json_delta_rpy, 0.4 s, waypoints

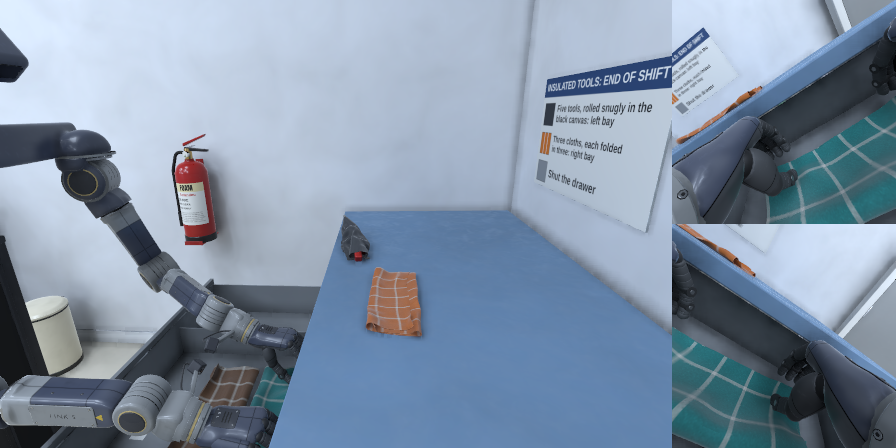R 620 -148 716, 45 12 -88, 89 1 45, 29, tips 15 25 124, 21 69 125, 4 69 125, -13 69 121, -27 71 109. L 617 45 716, 45 -12 -88, -89 -1 -45, 28, tips 15 -26 125, 21 -68 126, 4 -68 126, -13 -68 122, -27 -71 109. Base. Camera 803 -609 1282, -12 95 -30, 99 11 -4

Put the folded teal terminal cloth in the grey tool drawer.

{"right": {"position": {"x": -5.7, "y": 0.0, "z": 18.2}, "grip": 0.37, "thumb": {"thumb_x": 0.0, "thumb_y": -3.4, "thumb_z": 0.0}, "index": {"index_x": 0.0, "index_y": 2.7, "index_z": 0.0}, "middle": {"middle_x": 0.0, "middle_y": 3.3, "middle_z": 0.0}, "ring": {"ring_x": 0.0, "ring_y": 3.3, "ring_z": 0.0}, "little": {"little_x": 0.0, "little_y": 3.3, "little_z": 0.0}}, "left": {"position": {"x": -5.7, "y": -0.1, "z": 18.7}, "grip": 0.35, "thumb": {"thumb_x": 0.2, "thumb_y": 2.8, "thumb_z": 0.0}, "index": {"index_x": 0.1, "index_y": -2.8, "index_z": 0.0}, "middle": {"middle_x": 0.0, "middle_y": -2.9, "middle_z": 0.0}, "ring": {"ring_x": 0.0, "ring_y": -3.4, "ring_z": 0.1}, "little": {"little_x": 0.1, "little_y": -3.7, "little_z": 0.0}}, "base": {"forward": 0.0, "left": -0.1, "turn_left": 0.0}}
